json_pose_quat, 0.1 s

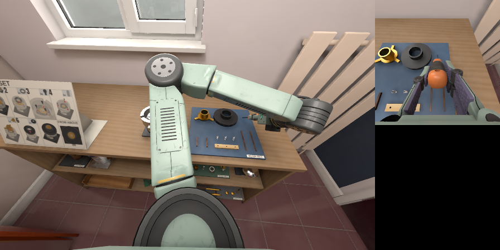R 627 -295 137, 70 -5 -71, -7 -100 0, 31. Base. Camera 235 1 521, 67 1 -74, 1 -100 0
{"arm": {"position": [0.627, -0.295, 0.137], "rotation": [0.013, 0.924, -0.033, 0.382], "gripper": 0.031}, "base": [0.000, 0.000, 0.000]}

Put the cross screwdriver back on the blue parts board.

{"arm": {"position": [0.625, -0.296, 0.128], "rotation": [0.012, 0.927, -0.034, 0.374], "gripper": 0.028}}
